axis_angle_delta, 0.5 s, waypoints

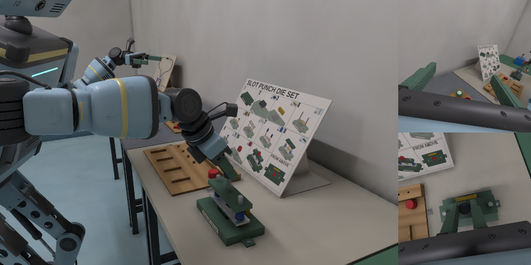R 682 -295 936, 52 20 -83, 36 -93 0, 24. L 421 553 1109, 89 -44 -7, -44 -90 -4, 110. Camera 596 -922 1260, 3 94 -34, 100 -4 -2

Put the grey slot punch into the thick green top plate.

right position: -0.1 0.0 -2.1; rotation: -0.53 0.63 -0.58 0.9; gripper: 0.0
left position: 0.0 0.0 0.0
